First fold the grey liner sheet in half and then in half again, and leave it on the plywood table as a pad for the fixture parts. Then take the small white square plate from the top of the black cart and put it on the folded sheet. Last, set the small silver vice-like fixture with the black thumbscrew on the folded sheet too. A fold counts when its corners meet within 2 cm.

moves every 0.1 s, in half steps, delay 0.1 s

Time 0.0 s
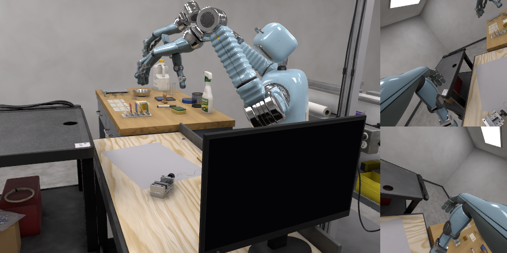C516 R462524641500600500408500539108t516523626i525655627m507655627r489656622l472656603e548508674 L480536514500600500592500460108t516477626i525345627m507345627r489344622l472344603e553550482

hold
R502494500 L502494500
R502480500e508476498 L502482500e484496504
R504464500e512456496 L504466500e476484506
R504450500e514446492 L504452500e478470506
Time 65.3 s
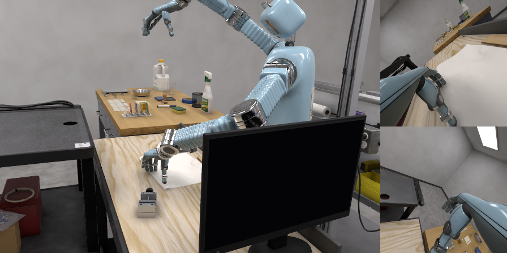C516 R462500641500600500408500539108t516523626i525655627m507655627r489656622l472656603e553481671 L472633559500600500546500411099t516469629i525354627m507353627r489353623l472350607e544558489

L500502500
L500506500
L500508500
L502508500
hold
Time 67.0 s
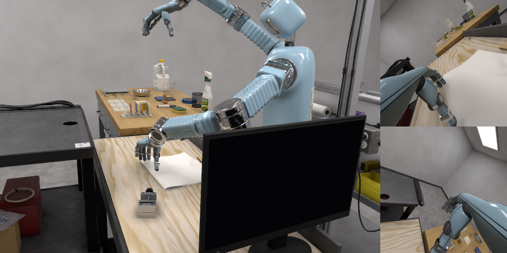C516 R462500641500600500408500540108t516523626i525655627m507655627r489656622l472656603e553481671 L462627576501600500546500411099t516469629i525353627m507354628r489353623l472350607e533558496

L486532528
L496532508
L502520500
R502500500
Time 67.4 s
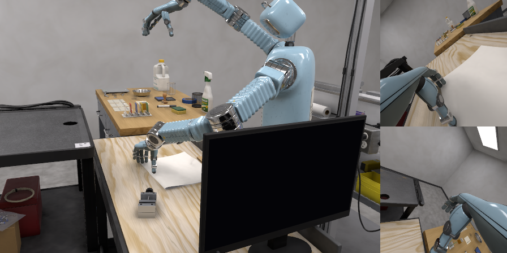C516 R462500641500600500408500540108t516523626i525655627m507655627r489656622l472656603e553481670 L459634582500600500546500411099t516469628i525353627m507354628r489353623l472350607e528564502

Lm500500499
hold
L500502498m500499499
hold
hold
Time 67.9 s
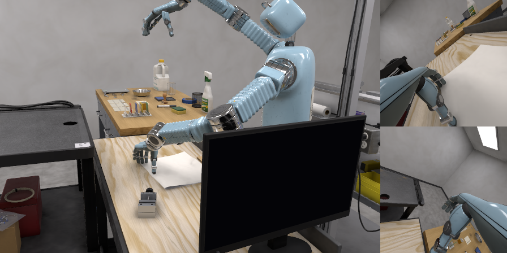C516 R462500641500600500408500539108t516523626i525655627m507655627r489656622l472656603e553481671 L459634581500600500546500411099t516469628i525353627m507353627r489353623l472350607e528564502

L502506500t500500501m500500501
hold
L502508500
L502510498
L502510498
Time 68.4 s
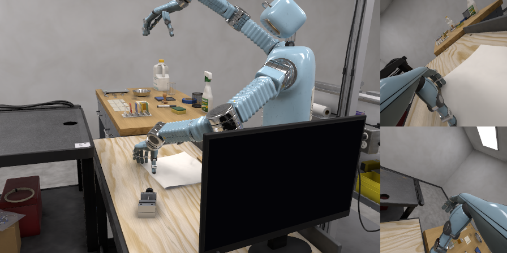C516 R462500641500600500408500540108t516523626i525655627m507655627r489656622l472656603e553481671 L459634582500600500546500411099t516469629i525353627m507353627r489353623l472350607e528564503

hold
Lt500500499
Lt500501499
L504504496t500500499
L506484490t500499500
L510468478502502500500m500501500
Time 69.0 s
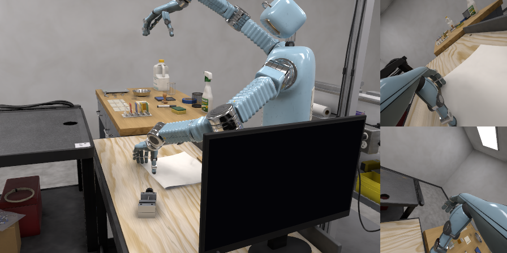C516 R462500641500600500408500539108t516523626i525655627m507655627r489656622l472656603e553481671 L459634581500600500546500411100t516469628i525353627m507353627r489353623l472350607e528564502

L518474462
L524494450
L522508450
L518516460
